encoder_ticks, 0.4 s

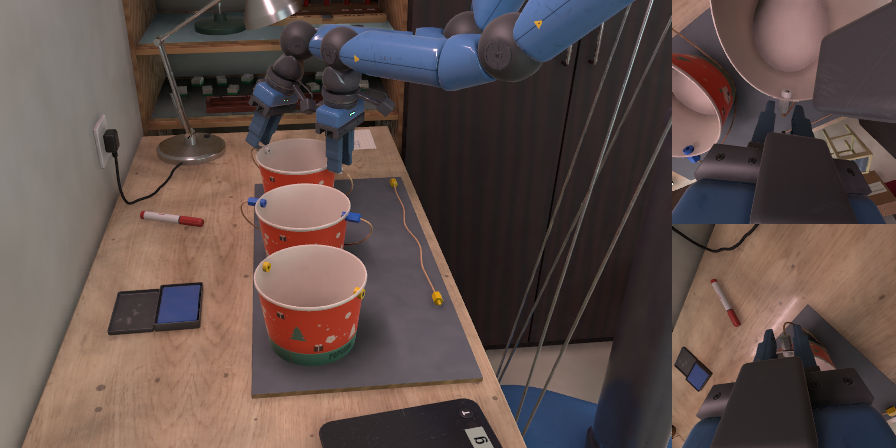R joints 11 21 74 0 -71 30, 647 -325 958, 41 -8 -91, -61 -76 -21, 26. L joints -44 38 49 3 -83 5, 491 -196 956, 1 -8 -100, -63 -78 5, 26. Torso joints 832. Base. Camera 611 997 1506, -8 -86 -50, -100 10 -1
2173,2288,2888,2049,1245,2389,26,1547,2480,2604,2077,1101,2106,26,832,0,0,2048

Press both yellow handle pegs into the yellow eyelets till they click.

2181,2244,3017,2051,1163,2273,23,1556,2366,2861,2076,1010,2205,23,832,0,0,2048
